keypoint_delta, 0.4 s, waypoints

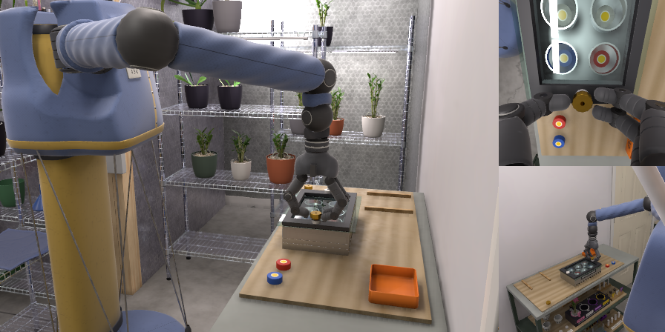R 166 445 1145, 1 100 -1, 95 -1 -32, 33, tips 0 -28 159, 15 27 160, -15 27 160. Base. Camera 551, 0 26 97, 100 1 0

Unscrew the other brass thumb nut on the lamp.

R500500500518501494481501507t500510500i500490501m500490500 B500500500
